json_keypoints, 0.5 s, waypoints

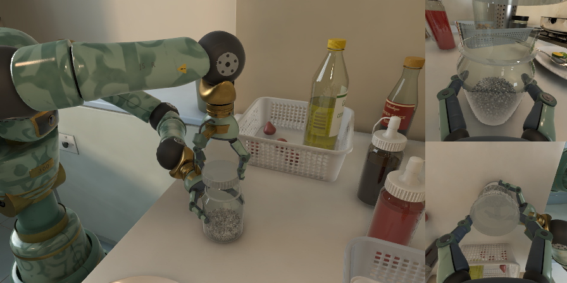R 509 13 132, 0 1 -100, -100 0 0, 53, tips 0 -34 96, 0 30 97. L 512 16 49, 85 -49 -17, -50 -87 0, 63, tips 0 36 96, 0 -37 97. Camera 657 -338 392, -36 80 -48, 91 40 -2
{"right": {"points": [508.8, 12.0, 252.0, 545.4, 12.6, 132.0, 472.3, 12.7, 132.0], "thumb": [0.0, -33.7, 96.3], "index": [0.0, 30.2, 96.6]}, "left": {"points": [409.3, 74.7, 69.7, 491.1, -20.2, 49.0, 532.3, 51.3, 48.9], "thumb": [0.0, 36.0, 96.3], "index": [0.0, -37.4, 97.0]}}

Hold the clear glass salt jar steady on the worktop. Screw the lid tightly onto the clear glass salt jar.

{"right": {"points": [511.0, 13.6, 248.0, 539.8, 15.3, 127.9, 481.6, 11.6, 128.1], "thumb": [0.0, 5.1, 81.6], "index": [0.0, -18.0, 67.7]}, "left": {"points": [407.7, 74.4, 67.2, 492.8, -14.5, 47.0, 526.9, 44.0, 46.9], "thumb": [0.0, -1.1, 86.8], "index": [0.0, 16.4, 73.3]}}
